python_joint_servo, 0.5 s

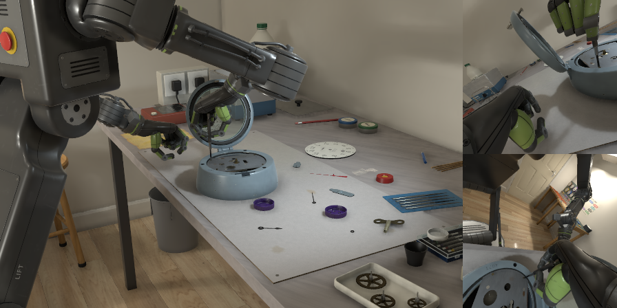R joints 58 35 -74 86 106 -72 -81, 412 -75 117, -1 12 -99, -50 86 11, 0, tips 17 36 106, 19 53 108, 6 45 62, -10 43 56, -22 42 50. L joints 44 43 -92 103 -17 -37 97, 450 78 26, 22 -29 -93, -91 29 -31, 3, tips 17 -34 107, 18 -60 107, 6 -43 74, -10 -40 66, -21 -39 59. Torso joints 471. Base. Camera -620 -997 554, 73 60 -33, 62 -78 -4
right.servo_j([1.004, 0.611, -1.285, 1.502, 1.854, -1.251, -1.422])
right.gripper.move(0.000)
right.move_thumb(0.017, 0.036, 0.106)
right.move_index(0.019, 0.053, 0.108)
right.move_middle(0.006, 0.045, 0.062)
right.move_ring(-0.010, 0.043, 0.056)
right.move_little(-0.022, 0.042, 0.050)
left.servo_j([0.769, 0.754, -1.613, 1.798, -0.291, -0.642, 1.701])
left.gripper.move(0.003)
left.move_thumb(0.017, -0.034, 0.107)
left.move_index(0.018, -0.060, 0.107)
left.move_middle(0.006, -0.043, 0.074)
left.move_ring(-0.010, -0.040, 0.066)
left.move_little(-0.021, -0.039, 0.059)
torso.move(0.471)
base.move(0.000, 0.000, 0.000)

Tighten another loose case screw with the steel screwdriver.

right.servo_j([1.091, 0.437, -1.348, 1.277, 1.898, -1.580, -1.821])
right.move_thumb(0.020, 0.055, 0.094)
right.move_index(0.024, 0.034, 0.093)
right.move_little(-0.021, 0.042, 0.050)
left.servo_j([0.767, 0.753, -1.612, 1.796, -0.294, -0.641, 1.703])
left.move_middle(0.006, -0.043, 0.073)
torso.move(0.472)
